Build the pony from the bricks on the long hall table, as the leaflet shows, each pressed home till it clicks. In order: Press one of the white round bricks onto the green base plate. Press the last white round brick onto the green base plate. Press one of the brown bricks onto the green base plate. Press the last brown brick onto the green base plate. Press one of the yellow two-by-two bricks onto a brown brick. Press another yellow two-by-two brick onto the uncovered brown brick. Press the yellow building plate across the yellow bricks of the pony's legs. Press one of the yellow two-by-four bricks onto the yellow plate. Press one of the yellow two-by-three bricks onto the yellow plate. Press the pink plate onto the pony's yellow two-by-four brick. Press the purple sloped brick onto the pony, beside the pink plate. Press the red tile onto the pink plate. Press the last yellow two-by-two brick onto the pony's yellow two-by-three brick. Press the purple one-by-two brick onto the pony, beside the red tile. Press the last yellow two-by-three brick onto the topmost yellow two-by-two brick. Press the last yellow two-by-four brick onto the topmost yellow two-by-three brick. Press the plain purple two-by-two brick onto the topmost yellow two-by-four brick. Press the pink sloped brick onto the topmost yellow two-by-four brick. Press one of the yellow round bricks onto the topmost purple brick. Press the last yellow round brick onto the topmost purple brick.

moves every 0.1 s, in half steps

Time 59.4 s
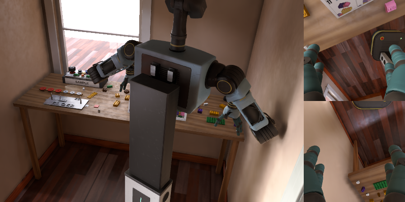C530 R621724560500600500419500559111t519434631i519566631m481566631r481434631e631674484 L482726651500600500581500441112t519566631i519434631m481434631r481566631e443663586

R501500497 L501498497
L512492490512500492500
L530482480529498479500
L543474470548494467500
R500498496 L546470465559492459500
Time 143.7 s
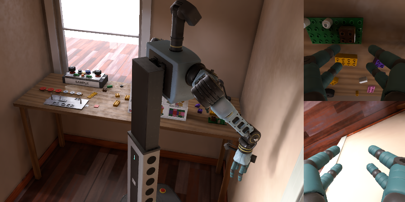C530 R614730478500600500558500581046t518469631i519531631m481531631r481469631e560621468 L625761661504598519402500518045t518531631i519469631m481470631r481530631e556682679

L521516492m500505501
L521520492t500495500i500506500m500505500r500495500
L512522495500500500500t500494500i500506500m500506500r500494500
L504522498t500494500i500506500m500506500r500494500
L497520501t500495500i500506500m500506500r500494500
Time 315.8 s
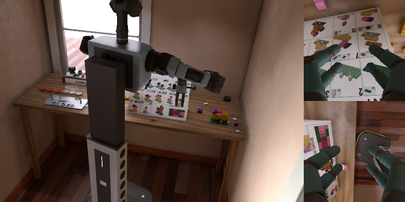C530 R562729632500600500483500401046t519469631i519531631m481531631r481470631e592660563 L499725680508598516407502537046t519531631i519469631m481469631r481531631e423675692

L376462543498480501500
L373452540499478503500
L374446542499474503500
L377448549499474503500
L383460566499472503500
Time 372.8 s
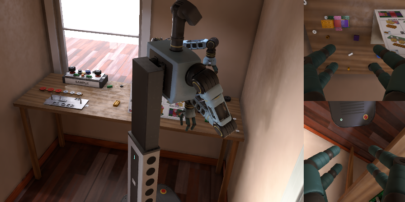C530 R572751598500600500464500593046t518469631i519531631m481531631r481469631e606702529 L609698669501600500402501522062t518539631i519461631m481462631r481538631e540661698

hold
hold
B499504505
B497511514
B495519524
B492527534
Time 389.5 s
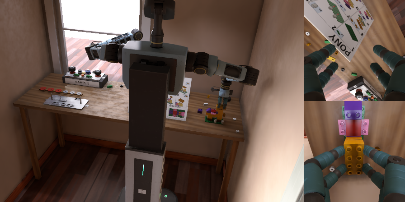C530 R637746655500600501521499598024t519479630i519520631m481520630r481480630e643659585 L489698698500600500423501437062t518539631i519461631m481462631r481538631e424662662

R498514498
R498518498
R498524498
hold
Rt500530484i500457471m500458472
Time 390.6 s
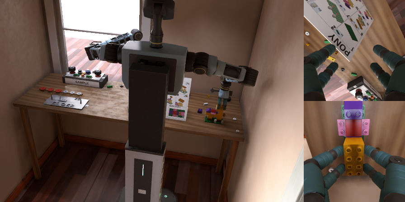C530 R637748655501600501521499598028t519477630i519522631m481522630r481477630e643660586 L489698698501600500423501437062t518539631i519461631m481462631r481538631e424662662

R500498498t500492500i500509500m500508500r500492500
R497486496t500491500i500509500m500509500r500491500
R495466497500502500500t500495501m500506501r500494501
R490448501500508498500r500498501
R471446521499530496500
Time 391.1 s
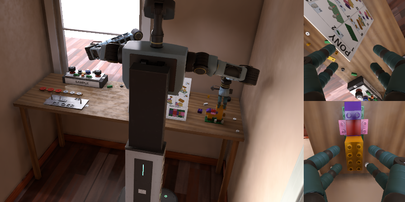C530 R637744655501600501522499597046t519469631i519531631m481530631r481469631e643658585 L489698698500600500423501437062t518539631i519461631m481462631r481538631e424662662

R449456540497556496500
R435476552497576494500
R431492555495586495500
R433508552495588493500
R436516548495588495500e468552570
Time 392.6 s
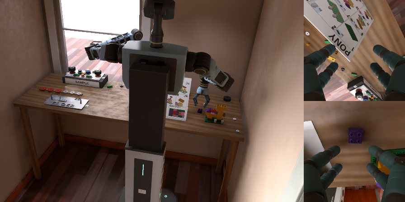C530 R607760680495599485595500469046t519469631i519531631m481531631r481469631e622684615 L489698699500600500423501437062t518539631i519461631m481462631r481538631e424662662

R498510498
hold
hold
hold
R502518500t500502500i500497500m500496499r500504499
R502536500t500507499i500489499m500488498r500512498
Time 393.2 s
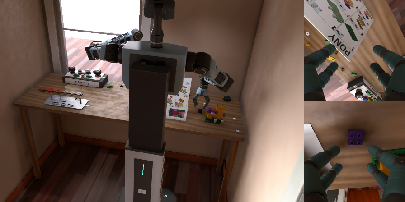C530 R607762680495599486594500465046t519469631i519531631m481531631r481469631e621684615 L489698698501600500423501437062t518539631i519461631m481462631r481538631e424662662

R502550498t500503500i500496500m500495499r500505499
R501552496t500499500i500501500m500502500r500498500
R499544496t500497501i500504501
R499534496r500496501
R499522496m500502501
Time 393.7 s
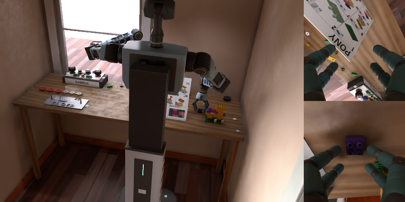C530 R607772680494599486594500465041t519471631i519529631m481528630r481472631e616687617 L489698698501600500423501437062t518539631i519461631m481462631r481538631e424662662

R499514496
hold
R500502498500502500500
hold
hold
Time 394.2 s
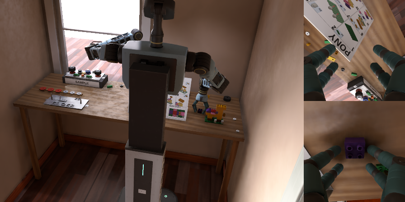C530 R607774680494599486594500465042t519471631i519529631m481529631r481471631e615688617 L489698698501600500423501437062t518539631i519461631m481462631r481538631e424662662

hold
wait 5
R501498496t500512500i500488500m500488500r500512500
Rt500513500
Rt500512500i500487500m500488500r500512500
R499498496t500508497i500486496m500487496r500512496
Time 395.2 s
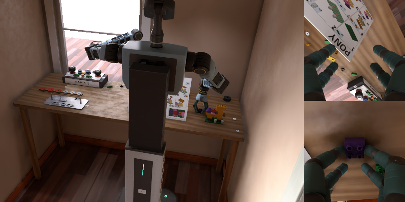C530 R608774680494599486593500464028t519479632i519523632m481520631r481480631e615688617 L489698698501600500423501437062t518539631i519461631m481462631r481538631e424662662

Rt500520490i500468484m500473485r500527486
Rt500528484i500457472m500465475r500535476
Rt500527486i500459474m500475482r500525482
Rt500528485i500457471m500476483r500524482
Rt500529484i500455469m500475481r500525481
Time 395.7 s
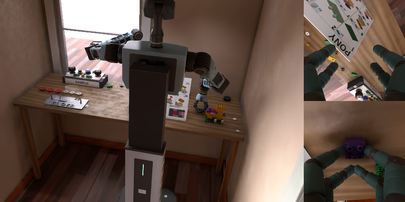C530 R608774679494599486593500464024t519481630i519521632m481505625r481495625e616688617 L489698698501600500423501437062t518539631i519461631m481462631r481538631e424662662

Rr500526481
R500488498
R500472498t500529485i500455468r500526480
R503446493500498500500e529480490
R506422489500496500500e544470481
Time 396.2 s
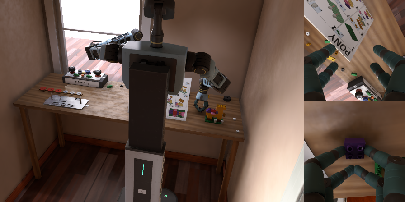C530 R608771679494599486593500464024t519481630i519521632m481505625r481495625e618687616 L489698698501600500423501437062t518539631i519461631m481462631r481538631e424662662

R515402480500494500500
R526388470500492500500
R538384456500490500500
R548386444500488500500
R559398433498488500500
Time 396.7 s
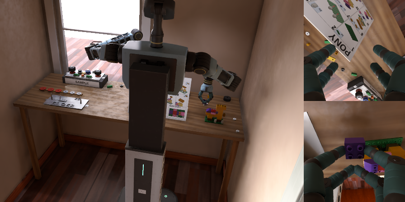C530 R613749673496599487595500470024t519481630i519521631m481505625r481495625e631678607 L489698698501600500423501437062t518539631i519461631m481462631r481538631e424662662

R569410421498488500500
R576428414498488500500
R581448407498490500500
R574478416498492500500
R559510435498494500500
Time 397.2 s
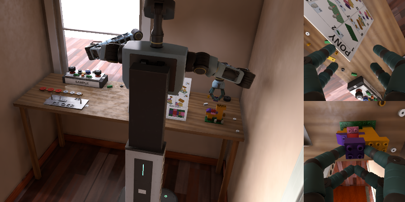C530 R628735656497599486597500477024t519481630i519521631m481505625r481495625e641664590 L489698698501600500423501437062t518539631i519461631m481462631r481538631e424662662

R538526458
R519522477
hold
hold
hold
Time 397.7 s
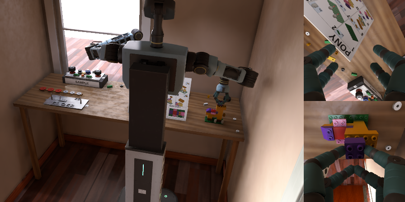C530 R633739651497599486598500479024t519481630i519521631m481505625r481495625e642662586 L489698698500600500423501437062t518539631i519461631m481462631r481538631e424662662

hold
hold
Rt500528486i500455467
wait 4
R498500498
hold
hold
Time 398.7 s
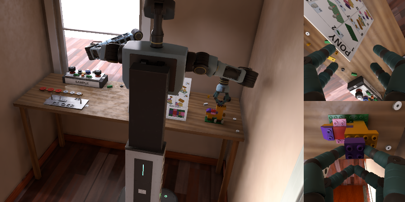C530 R633739651497599486598500479024t519480630i519521631m481505625r481495625e642662586 L489698698500600500423501437062t518539631i519461631m481462631r481538631e424662662

R494504503497498496500
R493506505497496492500
R493508505497496492500
R494508501
R495506497
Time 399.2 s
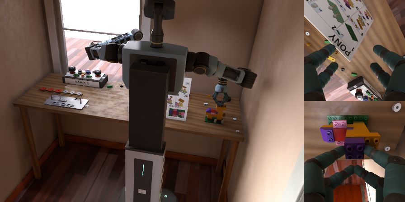C530 R633740652500599484598496481024t519480630i519521631m481505625r481495625e641664588 L489698698500600500423501437062t518539631i519461631m481462631r481538631e424662662

R497506496500500498500
R497508496
R499512496
R500516498
R500520498
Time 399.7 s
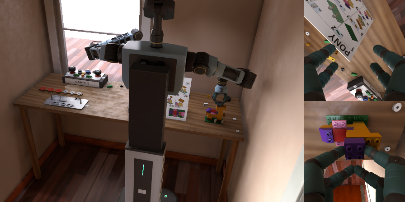C530 R632741652502599484598495481024t519480630i519521631m481505625r481495625e641664588 L489698698501600501423501437062t518539631i519461631m481462631r481538631e424662662

R500520498
Rt500529485i500456471
hold
hold
R501512496
R501506496
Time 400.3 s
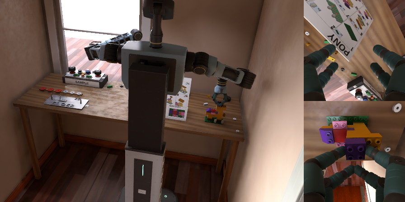C530 R632742652502599485598495481024t518482629i519522630m481505625r481495625e641665588 L488698698501600500423501437062t518539631i519461631m481462631r481538631e424662662

R502500498
R502496498
R501494496
hold
hold
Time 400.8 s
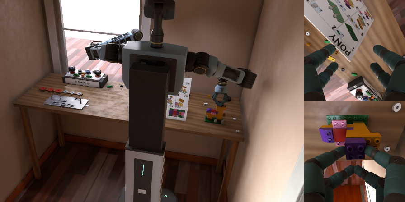C530 R632741652501599484598495481024t518482629i519522631m481505625r481495625e641664588 L489698699500600500423501437062t518539631i519461631m481462631r481538631e424662662

R499498496
R499500496
R500504498
R500510498
R500514498
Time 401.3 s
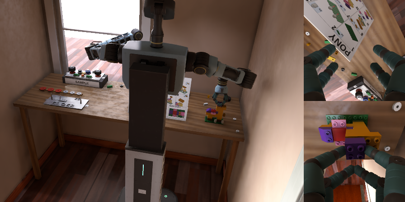C530 R633741652501599484598495481024t518482629i519522631m481505625r481495625e641664588 L489698698500600500423501437062t518539631i519461631m481462631r481538631e424662662

R500518498
R500520498
R500520498
hold
hold
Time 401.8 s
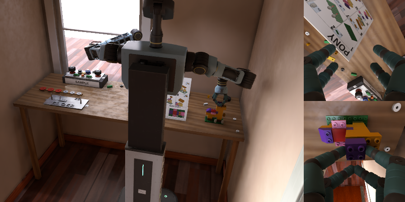C530 R632742652502599485598495480024t518482629i519522630m481505625r481495625e641665588 L488698698501600501423501437062t518539631i519461631m481462631r481538631e424662662

R500514498
R500508498
R500500498
R500496498
R500494498
R500494498498502502500
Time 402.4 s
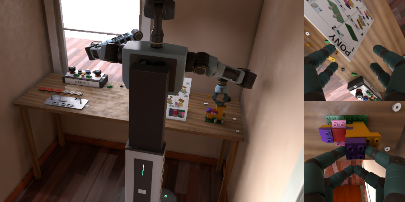C530 R633741652502599484598495481024t518482629i519522631m481505625r481495625e641664588 L489698699500600500423501437062t518539631i519461631m481462631r481538631e424662662

hold
R497496496
R497500496
R498506498
R498512498
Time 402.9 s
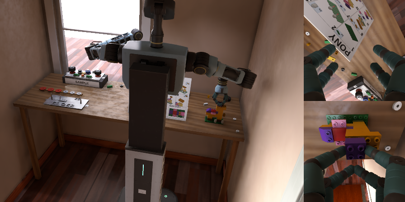C530 R633741652501599483598496480024t518482629i519522631m481505625r481495625e641664588 L489698698500600500423501437062t518539631i519461631m481462631r481538631e424662662

R498514498
R498518498
R500520498
R500520498
R500520498
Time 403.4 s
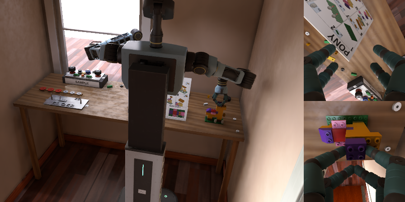C530 R632742652502599485598495479024t518482629i519522631m481505625r481495625e641665588 L489698698501600501423501437062t518539631i519461631m481462631r481538631e424662662

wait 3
R500516498
R500512498
R502510498
R502508498
R500506498
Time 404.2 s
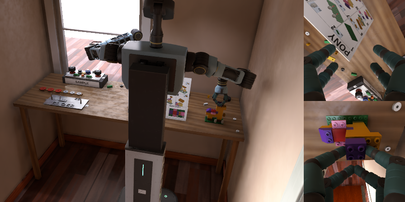C530 R632742652501599484598495480024t518482629i519522631m481505625r481495625e641665588 L489698698501600500423501437062t518539631i519461631m481462631r481538631e424662662

R499504496
hold
R497502496
hold
R496500499
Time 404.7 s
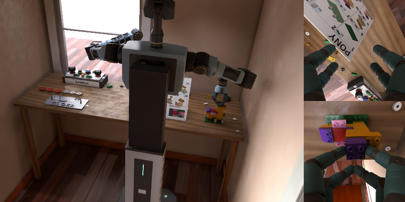C530 R632741652501599484598496480024t518482629i519522631m481505625r481495625e641664588 L489698698501600500423501437062t518539631i519461631m481462631r481538631e424662662

R496498501
R496500501
R498498500
R500496500
R500500500
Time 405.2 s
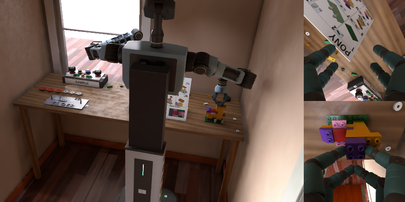C530 R632741652501599483598496480024t518482629i519522631m481505625r481495625e641665588 L489698698500600500423501437062t518539631i519461631m481462631r481538631e424662662

R500502498
R500506498
R500506498
R500508498
hold
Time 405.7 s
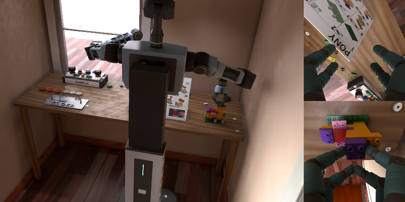C530 R632742652501599484598496480024t518482629i519522631m481505625r481495625e641665588 L489698698501600500423501437062t518539631i519461631m481462631r481538631e424662662

hold
hold
R499506496
hold
R499506496498500500500
R499508496494498503500
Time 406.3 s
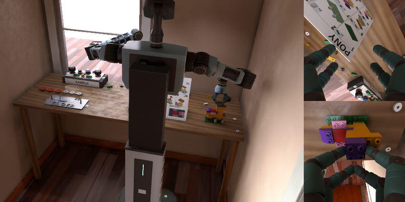C530 R632742652501599484598496480024t518482629i519522631m481505625r481495625e641665588 L489698698501600500423501437062t518539631i519461631m481462631r481538631e424662662

R500510498491498505500
R500510498487496508500
R500510498487496508500
R499512496487496510500
R499514496487498510500
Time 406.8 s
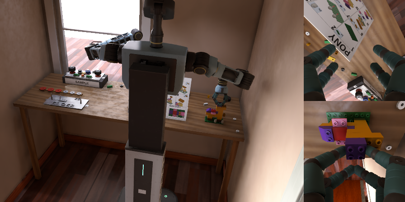C530 R633742652497597478598499482024t518482629i519522630m481505625r481495625e640667591 L489698698501600501423501437062t518539631i519461631m481462631r481538631e424662662

R497516496487498510500
R497518494
R497518492492500503500
R497518492
R497518492496502499500
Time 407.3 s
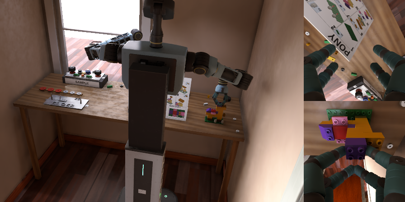C530 R633742652495596473598500482024t519482629i519522630m481505625r481495625e639669593 L489698698501600500423501437062t518539631i519461631m481462631r481538631e424662662

R499518492495502497500
R502500500500500502500
hold
hold
R502502498
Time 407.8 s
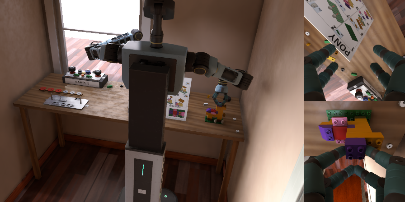C530 R633742653495596474598500481024t518482629i519522630m481505625r481495625e639669593 L489698698501600500423501437062t518539631i519461631m481462631r481538631e424662662

hold
R499506496
R499512496 L500500498
R500518498
hold
R502516498
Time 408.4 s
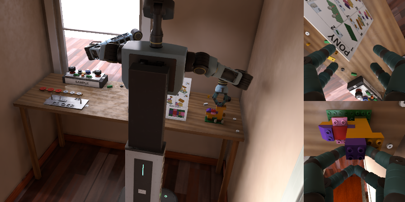C530 R633742652495596474598500481024t518482629i519522630m481505625r481495625e639669593 L489698698501600501423501437062t518539631i519461631m481462631r481538631e424662662

R502516498
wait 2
R502514498t500526487i500458475m500477483r500524483
R502512498t500512495i500479492m500489493r500512493
R502510498t500499500i500501500m500501500r500499500
R502508498t500498500i500503500m500502500r500497500
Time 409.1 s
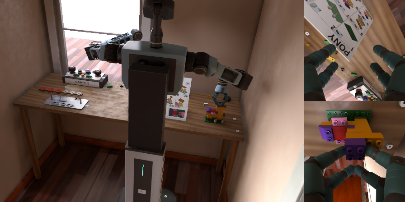C530 R633742652496597474598499481025t518481629i519522630m481505625r481495626e639669593 L489698698501600500423501437062t518539631i519461631m481462631r481538631e424662662

R500504498t500496500i500505500m500504500r500496500
R500498498t500490501i500511501m500516503r500484503
R498478498498498500500t500487502i500514502m500519504r500481504
R491454497498492500500t500493502i500514502m500518504r500482504
R459436496500474500500i500502501m500512503r500488503
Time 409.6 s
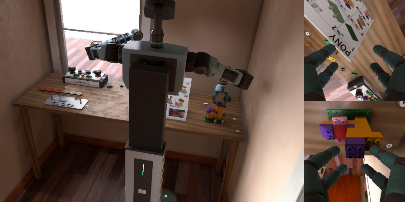C530 R633741653495596473598500482048t518468630i519533631m481521629r481479629e639668593 L489698699500600500423501437062t518539631i519461631m481462631r481538631e424662662

R424432495500454500500i500497500
R392444494498434500500i500495500m500504501r500496501
R376460496496422501500
R370476495496416501500
R372486497496414503500m500501500
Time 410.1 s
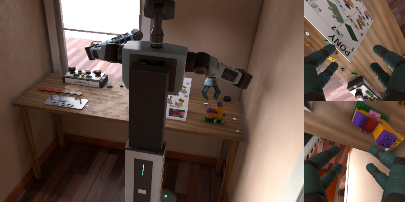C530 R613730652508596473596499526047t518469631i519532631m481530631r481470631e638669597 L489698698500600500423501437062t518539631i519461631m481462631r481538631e424662662

R378492494498412502500e470532555
R382498493498412500500e469520563
R386502493498412500500e468510570
R388506495498414500500e467498578
R392508494498414500500e463496578
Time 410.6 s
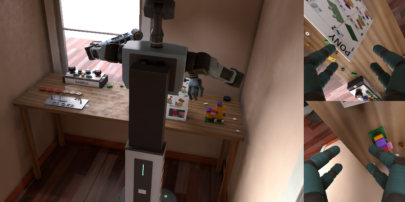C530 R589729651523596481563500578047t518469631i519531631m481531631r481469631e632673609 L489698698500600500423501437062t518539631i519461631m481462631r481538631e424662662

R394512494500414500500e457494579
R396514491500412500500e453496576
R398516493500412500500e444504571
R398520491500412500500e439512564
R400524491500414500500e434516556
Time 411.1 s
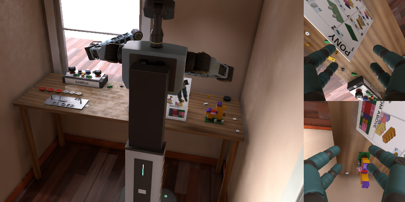C530 R568732651531595498505500600047t518469631i519531631m481531631r481469631e622674625 L489698698500600500423501437062t518539631i519461631m481462631r481538631e424662662

R400528493500414500500e431514553
R398532493500414500500
R398536493502412500500
R398542491502412500500
R398550491502412500500
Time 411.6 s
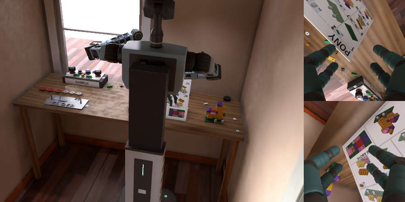C530 R547739651527595517446500584047t518469631i519531631m481531631r481469631e607677635 L489698698500600500423501437062t518539631i519461631m481462631r481538631e424662662

R398560491502414500500
R400572493502414500500
R408584494502418502500
R426586495502430502500
R448578494500444502500
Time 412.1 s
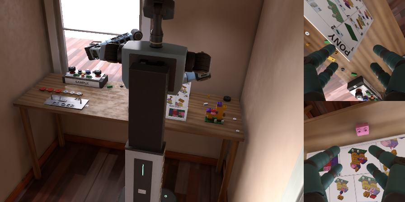C530 R526754650514594531408501540047t518469631i519531631m481531631r481469631e592681639 L489698698501600500423501437062t518539631i519461631m481462631r481538631e424662662

R471554496500464502500
hold
hold
hold
hold
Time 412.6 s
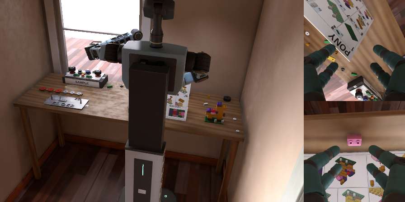C530 R522761650509594533403500525047t518469631i519531631m481531631r481469631e589682638 L489698698501600500423501437062t518539631i519461631m481462631r481538631e424662662

R502500498
hold
hold
R504500497
R506502497
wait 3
